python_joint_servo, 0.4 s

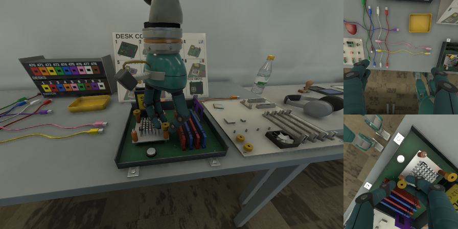R joints 97 39 -86 105 87 -76 47, 407 -29 74, 1 0 -100, 77 64 1, 20, tips 0 -19 146, 12 18 146, -12 18 147. L joints 98 77 -62 80 -81 107 -62, 511 372 313, 0 1 -100, 0 -100 -1, 126, tips 0 75 145, 12 -74 147, -12 -74 147. Torso joints 467. Base. Head -8 33. Camera 196 -12 236, 83 -12 -54, -14 -99 0
right.servo_j([1.701, 0.689, -1.509, 1.841, 1.519, -1.332, 0.823])
right.gripper.move(0.020)
right.move_thumb(0.000, -0.019, 0.146)
right.move_index(0.012, 0.018, 0.146)
right.move_middle(-0.012, 0.018, 0.147)
left.servo_j([1.718, 1.338, -1.086, 1.390, -1.407, 1.869, -1.090])
left.gripper.move(0.126)
left.move_thumb(0.000, 0.075, 0.145)
left.move_index(0.012, -0.074, 0.147)
left.move_middle(-0.012, -0.074, 0.147)
torso.move(0.467)
base.move(0.000, 0.000, 0.000)
head.move(-0.141, 0.575)

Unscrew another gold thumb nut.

right.servo_j([1.684, 0.683, -1.489, 1.835, 1.512, -1.348, 1.698])
right.move_index(0.012, 0.019, 0.146)
left.servo_j([1.717, 1.336, -1.087, 1.389, -1.407, 1.868, -1.090])
